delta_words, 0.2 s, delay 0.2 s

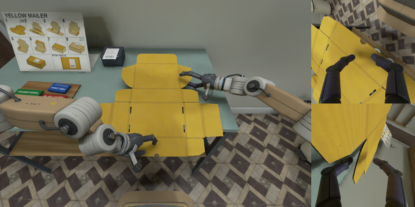R 138 443 522, -81 27 51, -43 -88 -21, 50, tips 0 -34 146, 0 33 147. L -30 514 209, 46 85 27, -74 53 -42, 40, tips 0 29 146, 0 -28 147. Base. Head 0 50. Camera 517, 0 77 64, 100 0 0

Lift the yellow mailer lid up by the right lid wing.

R left 10 down 1 away 7 tipright 1 close 4t500502500i500498500 L right 2 up 35 away 10 tipright 1 open 2t500501500i500500500 B500500500
